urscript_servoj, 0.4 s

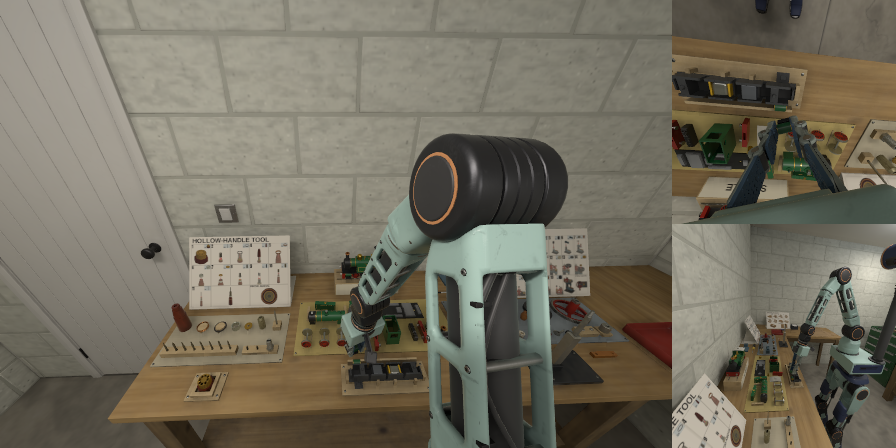R joints 2 23 11 135 -18 11 4, 424 60 109, 22 5 -98, -36 93 -4, 23. Torso joints 452. Base. Camera 12 132 759, 88 -3 -48, -3 -100 0
servoj([0.0349, 0.3955, 0.1941, 2.3509, -0.3192, 0.1879, 0.0672])
rq_move(212)
set_torso([0.452])
set_base([0.000, 0.000, 0.0000])

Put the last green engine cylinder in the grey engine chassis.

servoj([-0.3819, 0.3398, -0.1643, 2.5243, -0.2702, 0.0779, 0.4843])
rq_move(231)
set_base([0.000, 0.000, -0.0001])
